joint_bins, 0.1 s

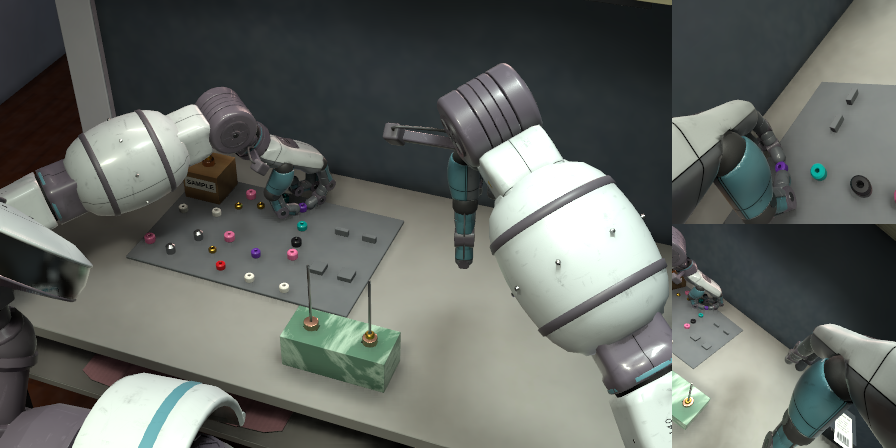R joints 97 78 -22 125 -99 97 -140, 590 -403 306, 0 0 -100, 100 0 0, 119, tips 21 -14 152, 30 130 154, 6 130 155. L joints 108 19 -67 73 62 -62 10, 935 -61 4, 1 -1 -100, -77 64 -1, 1, tips 24 -42 133, 27 -73 135, 9 -54 87. Torso joints 271. Base. Camera -407 -519 1071, 76 22 -61, 26 -96 -3

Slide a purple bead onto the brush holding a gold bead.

128 128 128 128 128 128 128 255 128 128 128 128 128 128 128 128 128 128 128 128 128 128 128 128 0 128 128 128 128 128 128 128 128 127 128 128 128 128
